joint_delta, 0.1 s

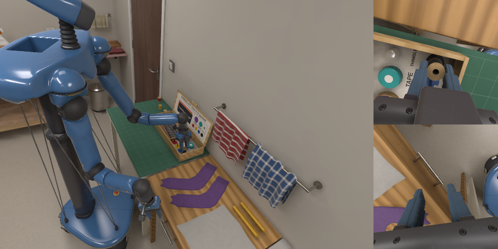R joints 33 3 112 8 -102 -120, 439 -410 92, 26 0 -97, -97 1 -26, 40. L joints -9 24 80 11 -94 -48, 603 88 78, 14 -22 -97, -86 -51 0, 29. Torso joints 706. Base. Camera 468 -1004 1108, 9 79 -60, 99 -4 10

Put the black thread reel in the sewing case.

L500498496500506499494 B500500500
